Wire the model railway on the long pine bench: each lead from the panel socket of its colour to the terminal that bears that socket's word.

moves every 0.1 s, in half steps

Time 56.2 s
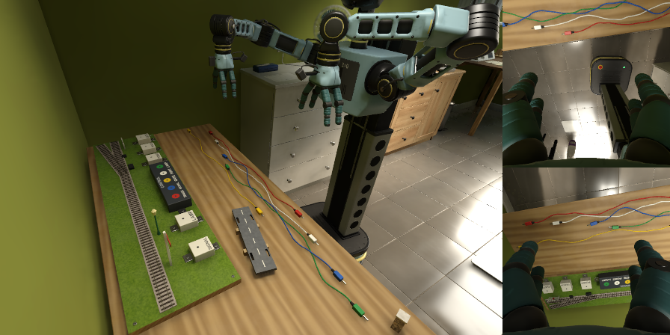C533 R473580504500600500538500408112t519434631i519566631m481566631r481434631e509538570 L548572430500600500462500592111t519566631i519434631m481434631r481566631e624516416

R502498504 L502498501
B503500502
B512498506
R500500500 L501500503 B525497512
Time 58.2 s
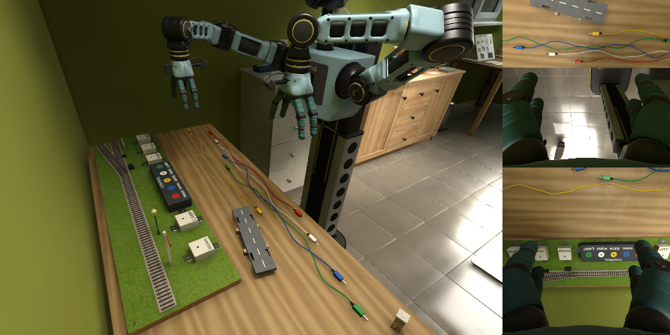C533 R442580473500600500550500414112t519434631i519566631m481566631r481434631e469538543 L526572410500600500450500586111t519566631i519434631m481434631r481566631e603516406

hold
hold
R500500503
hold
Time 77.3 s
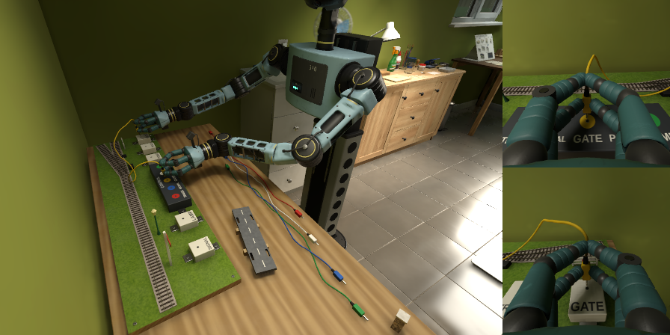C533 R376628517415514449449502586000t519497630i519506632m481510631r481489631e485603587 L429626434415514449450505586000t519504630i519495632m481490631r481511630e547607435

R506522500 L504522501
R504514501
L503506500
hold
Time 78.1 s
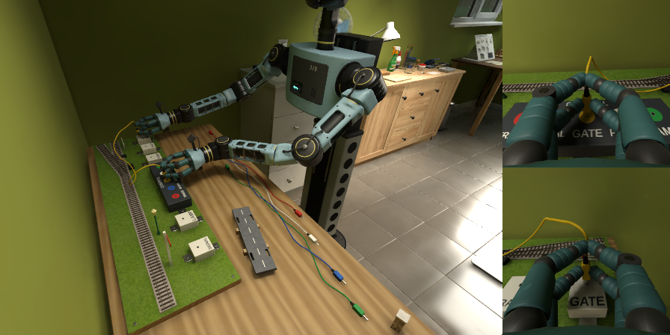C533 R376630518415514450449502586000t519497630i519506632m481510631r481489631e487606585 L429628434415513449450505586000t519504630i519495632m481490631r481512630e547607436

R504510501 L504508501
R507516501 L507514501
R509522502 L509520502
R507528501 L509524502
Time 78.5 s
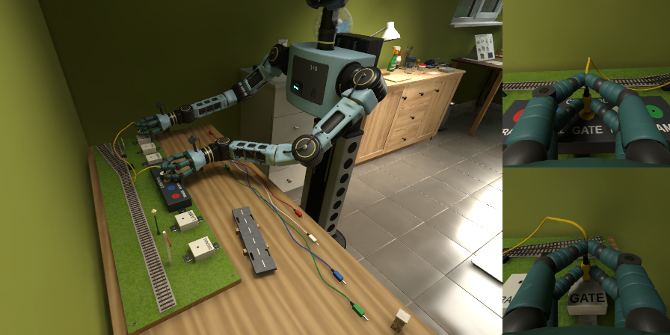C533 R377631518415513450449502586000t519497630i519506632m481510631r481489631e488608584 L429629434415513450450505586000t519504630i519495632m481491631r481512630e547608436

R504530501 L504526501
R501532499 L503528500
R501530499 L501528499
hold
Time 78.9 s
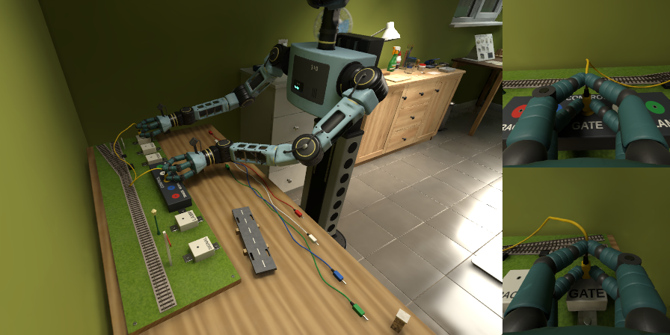C533 R377633518415512450449502586000t519497630i519506632m481510631r481489631e490611580 L430631435415512449450505586000t519503630i519495632m481491631r481512630e547608437

hold
R500522497
hold
hold
R501504499 L501504501
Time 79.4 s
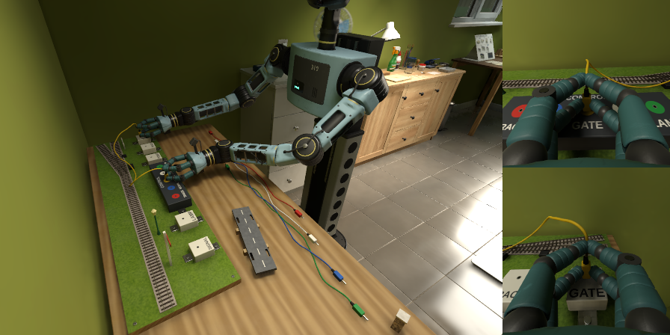C533 R377633518414512450449502586000t519497630i519506632m481510631r481489631e491612579 L430631435414511449450504586000t519503630i519495632m481491631r481512630e546608438

R503492500 L504494501
R503490500 L504492501
hold
R506494500 L506496503
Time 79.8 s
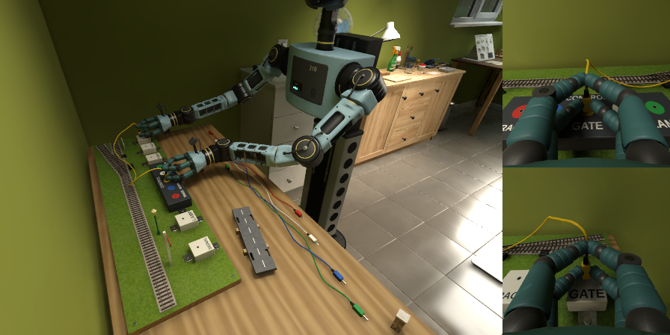C533 R377632518415514450449502586000t519497630i519506632m481510631r481489631e489608584 L430631435415513449450505586000t519503630i519495632m481491631r481512630e548609436

R506498500 L506498503
hold
hold
hold
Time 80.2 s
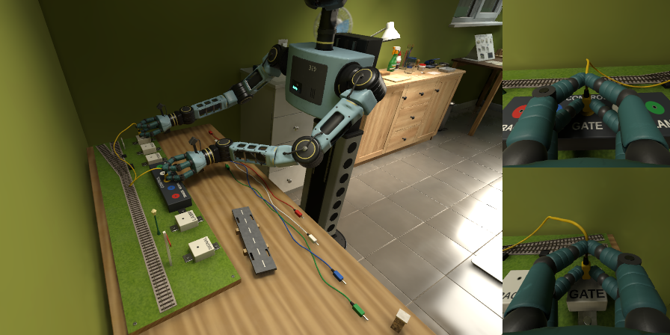C533 R377632518415514450449502586000t519497630i519506632m481510631r481489631e489608584 L430631435415513449449505586000t519503630i519495632m481490631r481512630e548609436

hold
Rt500526481i500459464m500459468r500541468 L506500503t500474481i500541464m500539469r500461471
R506500500t500512492i500476483m500475485r500525485 L506502502t500488492i500524483m500524486r500476487
R507500501t500493499i500501496m500497497r500503497 Lt500506499i500498496m500502498r500497498
Rt500486501i500511499m500506500r500494500 L507502504t500513501i500488499m500493500r500505501
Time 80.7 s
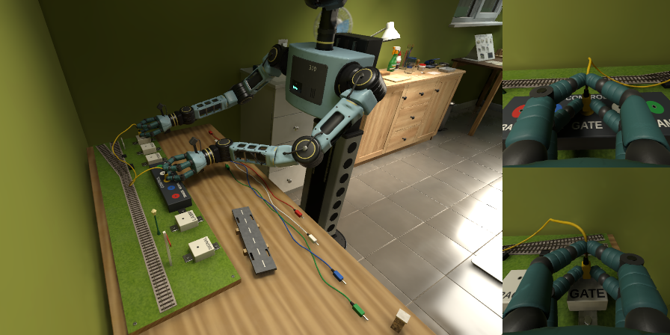C533 R377632518415514450449502586000t519493629i519507630m481512631r481488631e489608584 L430631435415513449450505586000t519507629i519494630m481488631r481513631e548609437

R507500504t500485502i500512500m500506500r500493500 L510500504t500514502m500492500r500506501e498496496
R510498506t500491501i500511501m500506500r500493500 L512496505t500509501m500493500
R518492510t500498500i500505500m500503500r500497500 L517492507t500503500m500497500r500503500
R526486515500498500500i500501500m500501500e500476543 L526488513499502501500r500501500
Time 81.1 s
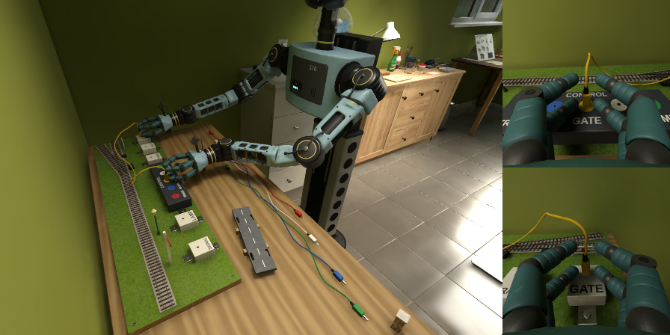C533 R379632519415514450449502586020t519482631i519518631m481518631r481482631e490608586 L432631436415513450450505586018t519518631i519483631m481482631r481518631e548609436

R541472523504492501500m500499500r500501500e504462565 L541476520495512503500t500499500m500501500
R551462530507484501500e509454577 L553464528488526505500r500499500
R551456530511476502500e513454573 L552458525480542504500
R544452523513468504500 L546456520470556503500
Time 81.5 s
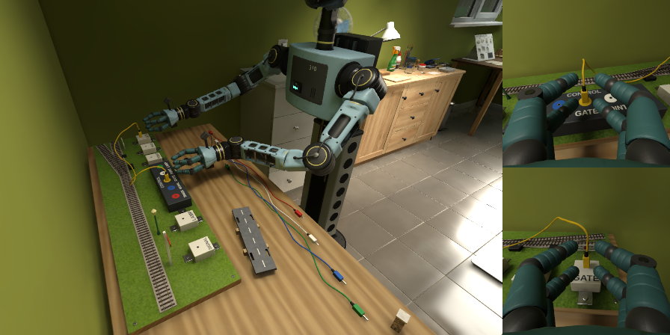C533 R386627524419516444443498582019t519483631i519518631m481517631r481483631e491601597 L438626440408509461462510592018t519517631i519483631m481483631r481517631e555611428

R532452518514464502500 L535458512462562501500
R525454514516462501500 L529458507456564498500
R523456510518460500500 L528460501453564496500
R527458503520458499500e491464519 L535460494450562493500
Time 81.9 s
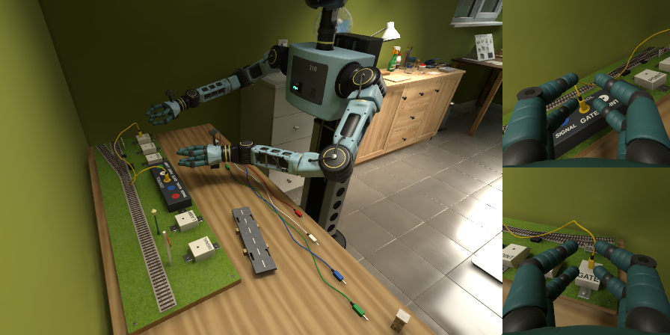C533 R390621525432521430427491568019t519483631i519517631m481517631r481483631e492595604 L443619442400505492494532595018t519517631i519483631m481483631r481517631e564605413

R538458494521454497500 L550462477447562493500
R552460484522448493500 L566464462450560493500
R568464472526444491500 L589468442457556491500
R581470460532440488500 L605472427465548491500
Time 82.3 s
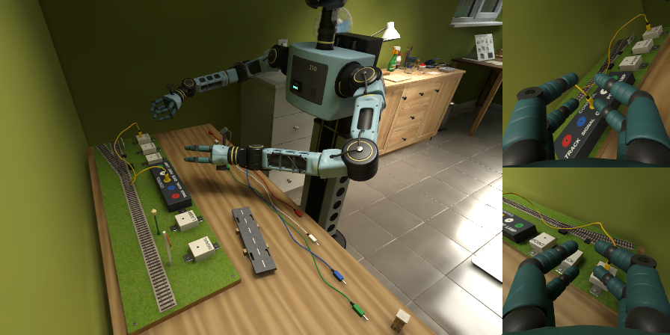C533 R398615522454532417411487545019t519483631i519517631m481517631r481483631e490588606 L453614437403510521523554581018t519517631i519483631m481483631r481517631e574593400

R591474452535442485500 L617478417474538490500
R595480448536446484500 L622484411480528490500
R596484444536452484500 L624488407477524487500
R596490444536458484500 L625492405469522486500
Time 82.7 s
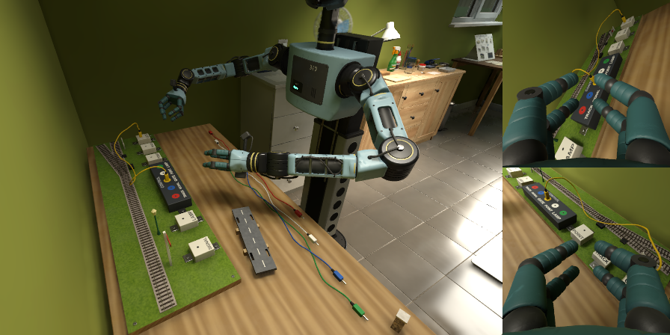C533 R413613514481551416402489516019t519483631i519517631m481517631r481483631e486582606 L471612423408519534538562569018t519517631i519483631m481483631r481517631e594589396

R596492441536462487500 L622494405461522481500
R594494439533466490500 L621494407453522474500
R596496438531468493500 L621494407451520467500
R596498438529472494500 L622496405451516462500
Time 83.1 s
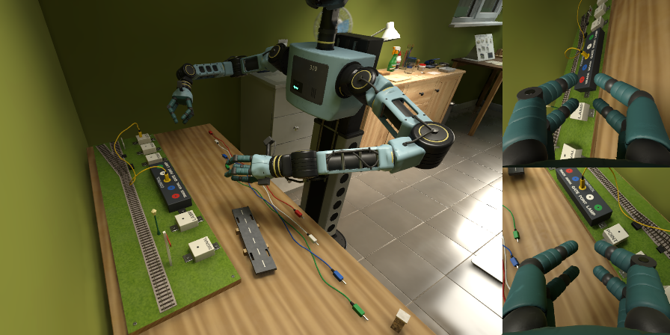C533 R428612504499566425400494496019t519483631i519517631m481517631r481483631e482581602 L489612409416539537553570548018t519517631i519483631m481483631r481517631e610577394

R594500439530472497500 L621498404454510459500
R593500438528474498500 L621500404455506454500
R593502438528474501500 L621502404458500451500
R594504437530476503500 L621504404462496450500
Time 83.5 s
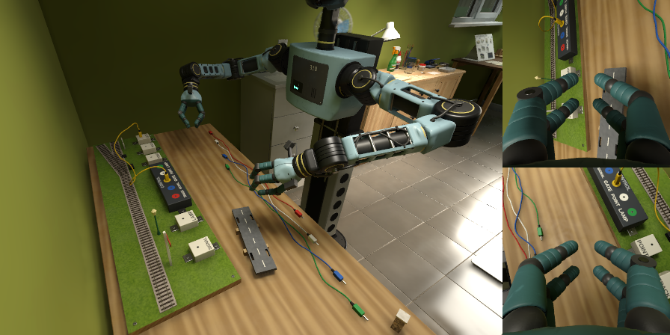C533 R442613495509577436402497481019t519483631i519517631m481517631r481483631e477583595 L508613394429565527570565530018t519517631i519483631m481483631r481517631e619562395

R594508437530478505500 L619508405464492447500
R596510438532480507500 L619510405467488444500e526462515
R596514438533480511500e468506418 L616514405471484442500
R594520439535482512500 L616520405474480439500
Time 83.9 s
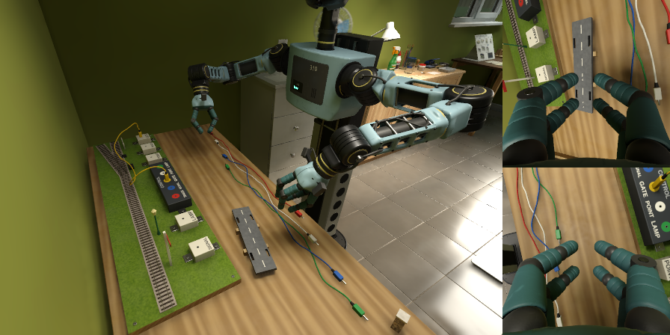C533 R457615485513587452405497470019t519483631i519517631m481517631r481483631e473585584 L526615379450586510585547525018t519517631i519483631m481483631r481517631e625554398

R593528438538482515500 L615528407479474439500
R591536440542484516500 L614536408482470439500
R589548440548486518500 L610548410489466440500
R585562444552490520500 L603564415497462444500
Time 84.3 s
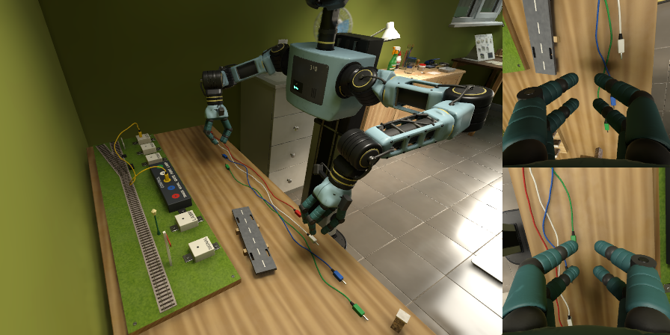C533 R471622475508596475408498461019t519483631i519517631m481517631r481483631e469586567 L544622365478598497591521535018t519517631i519483631m481483631r481517631e625554398

R572584452551494518500 L588588428504462450500
R556598464546498517500 L568602445509466460500
R536580478533500511500 L545584468508476473500
hold
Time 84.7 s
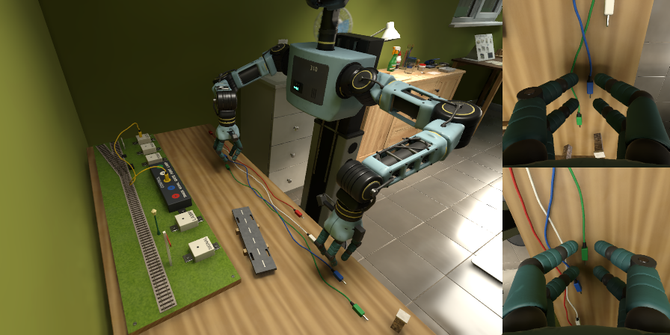C533 R479635469501600499408500460019t519483631i519517631m481517631r481483631e471589548 L554636356499600500587501550018t519517631i519483631m481483631r481517631e619563395

hold
L504504501
hold
hold
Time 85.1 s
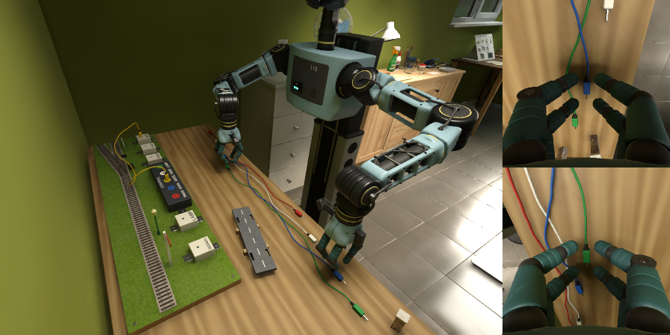C533 R479637470500600500408500460019t519483631i519517631m481517631r481483631e471589545 L555637356501600500586499551018t519517631i519483631m481483631r481517631e618565395

hold
R500500503
hold
R498502506 L499496504
R498502506
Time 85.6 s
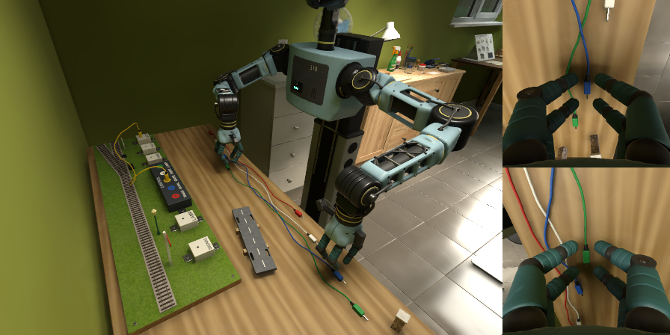C533 R479637470500600500408500460019t519483631i519517631m481517631r481483631e471589546 L555637355501600500586499551018t519517631i519483631m481483631r481517631e618565395

hold
hold
hold
L503520505
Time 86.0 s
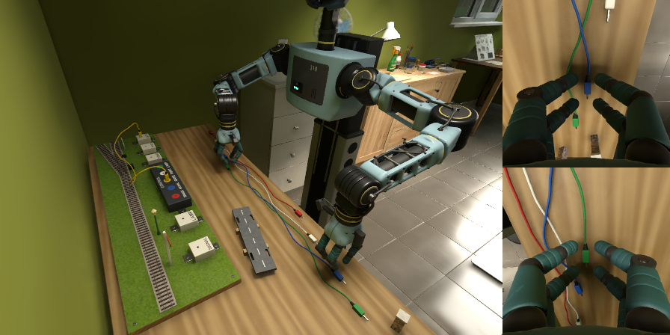C533 R479637470500600500408500460019t519483631i519517631m481517631r481483631e471589546 L554637355501600500586499551018t519517631i519483631m481483631r481517631e618565395

L505540507500500503500
L505552507
L504548504
L503540503
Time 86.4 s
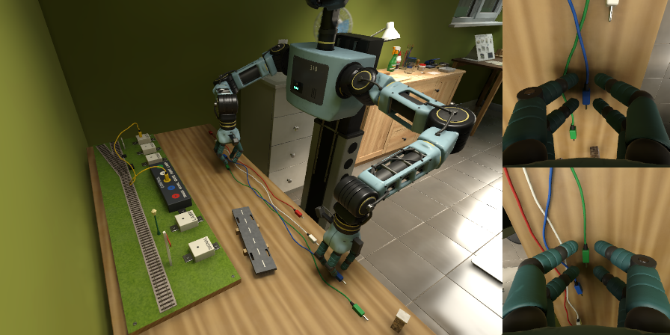C533 R479637470500600500408500460019t519483631i519517631m481517631r481483631e471589546 L555645356500600500586500551018t519517631i519483631m481483631r481517631e617566395

L500534503
hold
L500512503
hold
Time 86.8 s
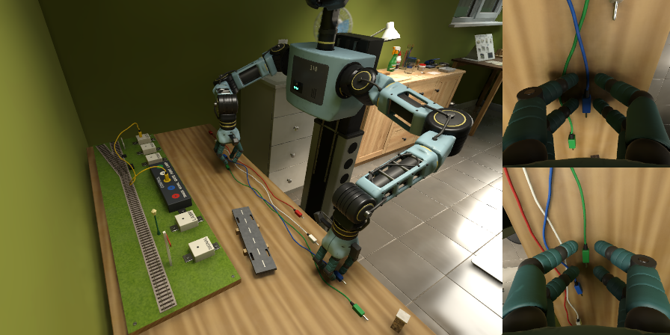C533 R479637470500600500408500460019t519483631i519517631m481517631r481483631e471589546 L555648356500600500586500551018t519517631i519483631m481483631r481517631e617568395

hold
hold
Lt500496500i500505500m500504500r500495500
hold
L501498501t500496500i500505500m500504500r500495500
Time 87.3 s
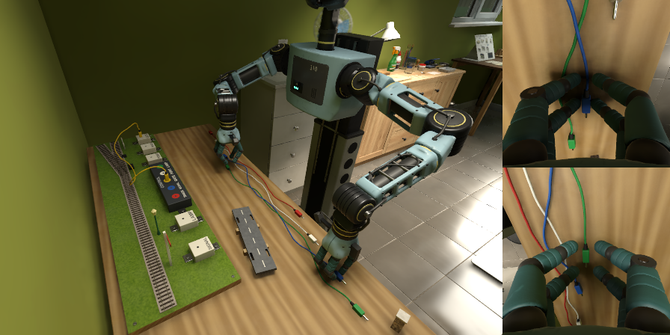C533 R479637470500600500408500460019t519483631i519517631m481517631r481483631e471589546 L555648356500600500586500551011t519514631i519487631m481486631r481513631e617568395

Lt500496500i500505500m500504500r500495500
Lt500496500i500505500m500504500r500495500
Lt500496500i500505500m500499500r500500499
Lt500496500i500505500m500499500r500500499
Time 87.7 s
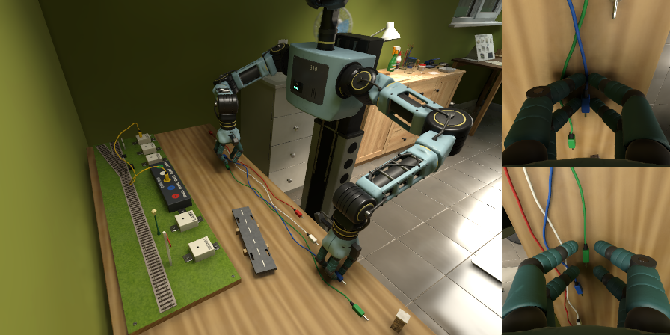C533 R479637470500600500408500460019t519483631i519517631m481517631r481483631e471589546 L555648356500600500586500551001t519509631i519492631m481486631r481512631e617568395

Lt500496500i500505500
Lt500496500i500505500
Lt500495500i500506500
Lt500494500i500507499
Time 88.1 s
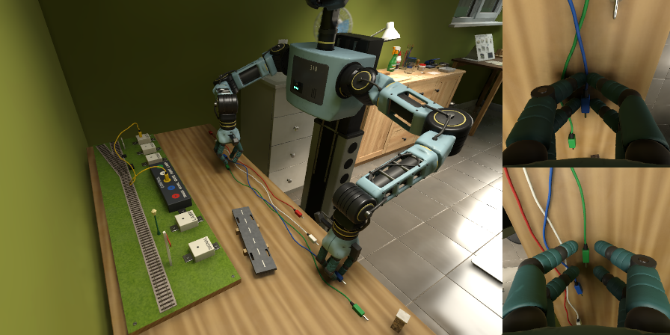C533 R479637470500600500408500460019t519483631i519517631m481517631r481483631e471589546 L555648356499600500586500551000t519507632i519493633m481485631r481513631e617568395

Lt500493499
Lt500490495i500514493m500512496r500489496
Lt500478487i500532479m500530484r500471484
Lt500469478i500544462m500542470r500459470
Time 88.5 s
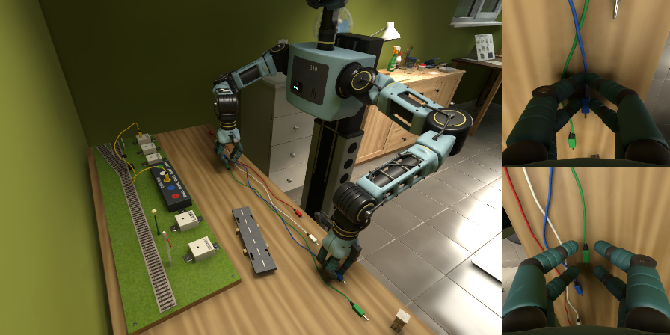C533 R479637470500600500408500460019t519483631i519517631m481517631r481483631e471589546 L555648356499600500586500551000t519505632i519494633m481488631r481510630e617568395

Lt500468476i500546457m500544465r500457465
Lm500543465
hold
hold
L502486504
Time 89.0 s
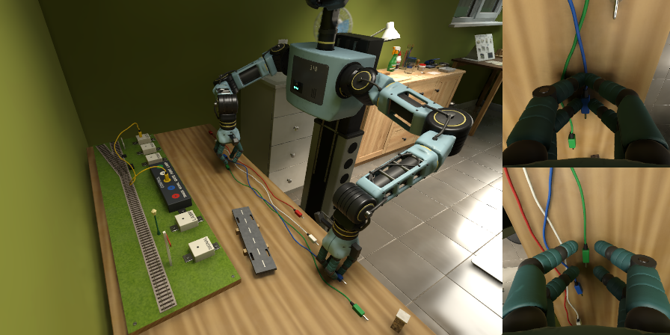C533 R479637470500600500408500460019t519483631i519517631m481517631r481483631e471589546 L555648356499600500586500551000t519503631i519495633m481488631r481509630e617568395

L500466506
L498430506
L495398506
L486374504
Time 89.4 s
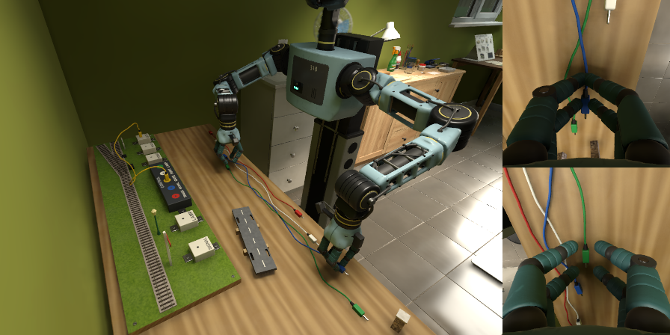C533 R479637470500600500408500460019t519483631i519517631m481517631r481483631e471589546 L554638356499600500586500551000t519503630i519494633m481488631r481509630e618565395

L474368496500506500500
L448394480500522500500
L429436466500542500500
L427498462499558499500
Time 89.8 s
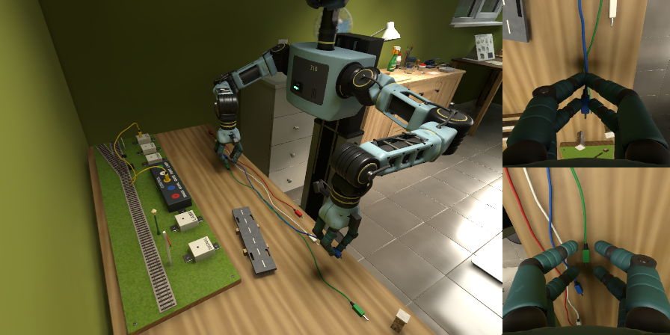C533 R479637470500600500408500460019t519483631i519517631m481517631r481483631e471589546 L547622353499600500592501540000t519503630i519494633m481488631r481509630e614567394

L439552467499566499500
L460592478499562499500
L479610487499552499500
L493606493499534499500
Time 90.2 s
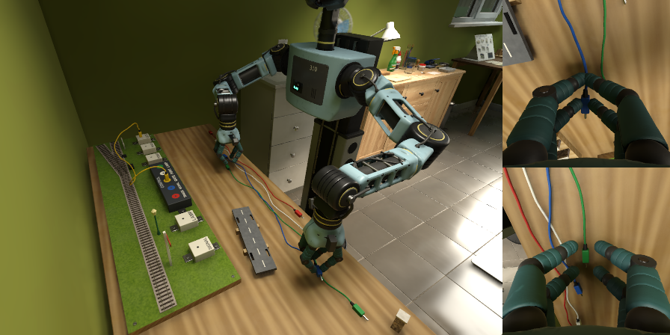C533 R479637470500600500408500460019t519483631i519517631m481517631r481483631e471589546 L540635349500600500600500510000t519503630i519494633m481488631r481509630e604576392

L498590496
L501570499
L501552501
L501532501
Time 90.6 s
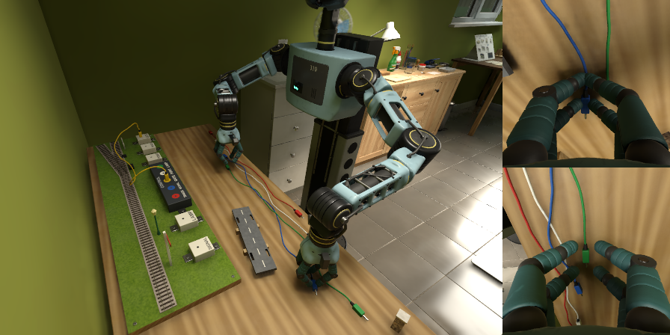C533 R479637470500600500408500460019t519483631i519517631m481517631r481483631e471589546 L540647348500600500600500505000t519503630i519494633m481488631r481509630e601581393

hold
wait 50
Lr500459466
Lt500477484i500539468m500537474r500465474
Lt500494495i500517488m500518491r500484491
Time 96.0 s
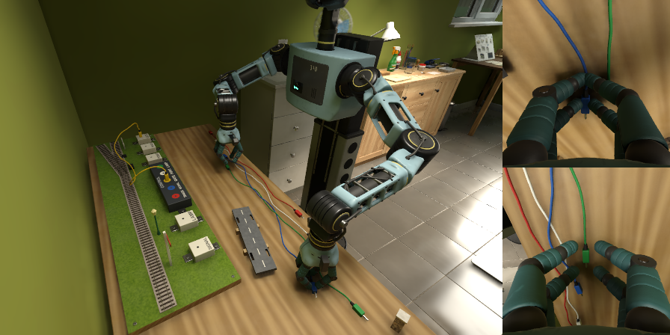C533 R479637470500600500408500460019t519483631i519517631m481517631r481483631e471589546 L540648348500600500600500505000t519504630i519494633m481488631r481510630e601582393

Lt500510500i500494497m500499499r500503499
Lt500513501i500488499m500495500r500507501
Lm500494500r500507501
L502496504m500495501r500506501
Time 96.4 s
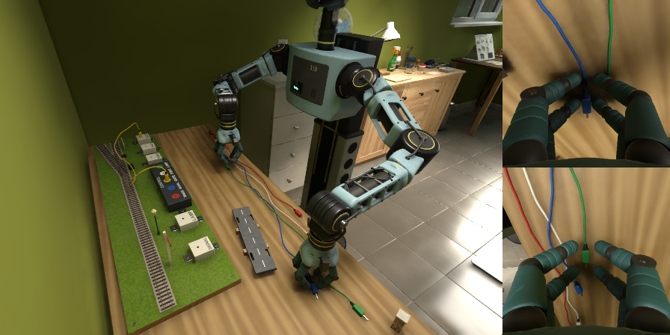C533 R479637470500600500408500460019t519483631i519517631m481517631r481483631e471589546 L540648348500600500600500505015t519516631i519485631m481484631r481516631e601582393

Lm500498500r500503500
Lr500501500
R501498501 L500496503r500499500
R501496501
R500494503 L500494503
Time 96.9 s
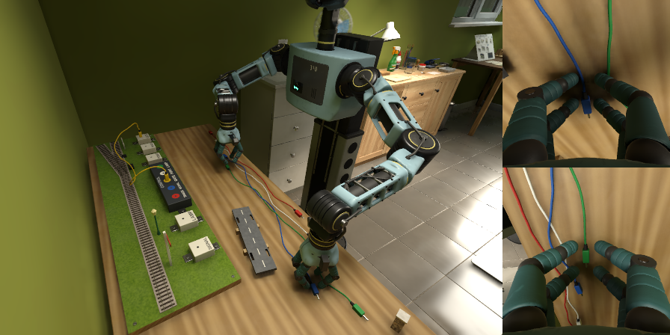C533 R479637470500600500408500460019t519483631i519517631m481517631r481483631e471589546 L540648348500600500600500505018t519517631i519483631m481483631r481517631e601581393

R500492503 L500492503
R500496503 L500486503
R500500503 L500480503
L501474501
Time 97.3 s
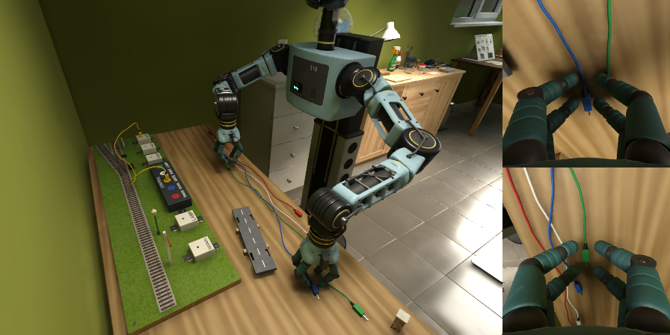C533 R479637470500600500408500460019t519483631i519517631m481517631r481483631e471589546 L540646348500600500600500505018t519517631i519483631m481483631r481517631e601581393

R502498504 L503468503
L503464503
R503494503 L503460503
R501494501 L503458503
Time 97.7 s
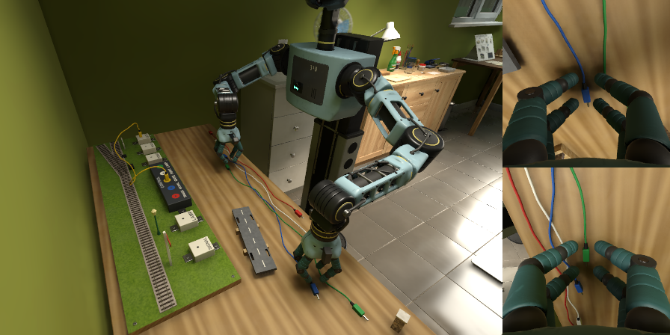C533 R479636470500600500408500460019t519483631i519517631m481517631r481483631e471589546 L540641348500600500600500505018t519517631i519483631m481483631r481517631e602579393

R501492501 L503456500
R500492503 L503452500
R500490503 L506446500
R500490503 L508440500
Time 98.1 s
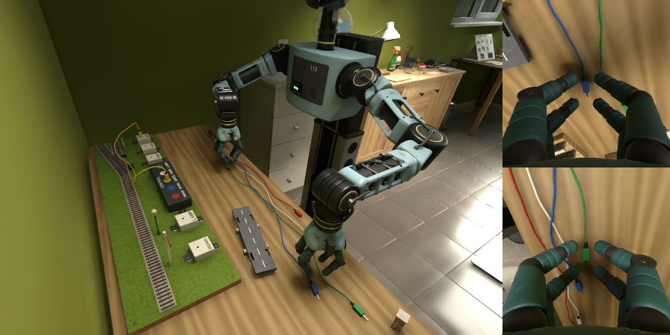C533 R479635470500600500408500460019t519483631i519517631m481517631r481483631e471589546 L541633348500600500600500505018t519517631i519483631m481483631r481517631e603577392

R500490503 L511434497500496500500
R500488503 L515428492500492500500
R500488503 L521424489500486500500
R500488503 L533424481500480500500
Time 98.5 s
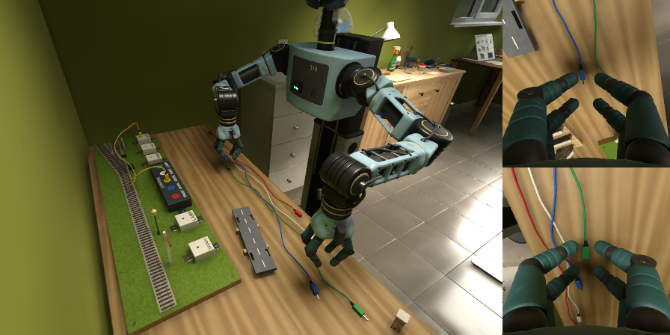C533 R479633470500600500408500460019t519483631i519517631m481517631r481483631e471588546 L543622346500600500600500509018t519517631i519483631m481483631r481517631e604574392

R503490503 L548430473500470500500
L564454461500462500500
R503498503 L577484453500454500500
R500506503 L575528455500450500500
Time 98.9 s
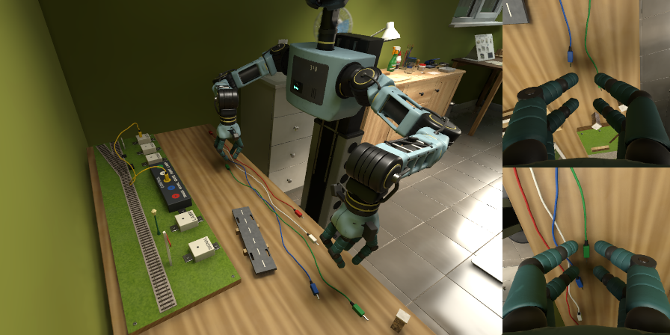C533 R479633470500600500408500460019t519483631i519517631m481517631r481483631e471588546 L553616339500600500596500529018t519517631i519483631m481483631r481517631e607570392

R500514503 L567568461500450500500
R500522503499502501500 L549602472499460499500
R500528503e501504501 L532620483497470500500
R500522503 L518600492497482500500
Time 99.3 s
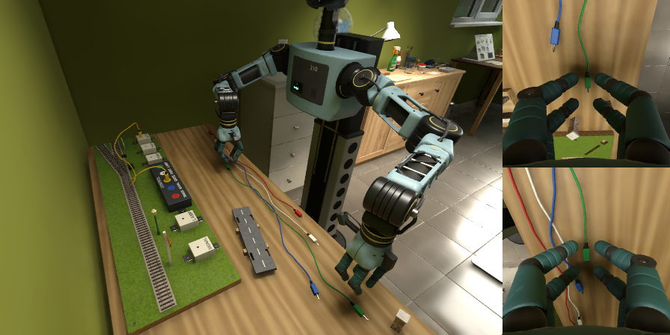C533 R479636470500600500408500461019t519483631i519517631m481517631r481483631e471589546 L560631335500600500587500549018t519517631i519483631m481483631r481517631e610572393

R500514503500500500500 L508562500
hold
hold
L502500504500500500500
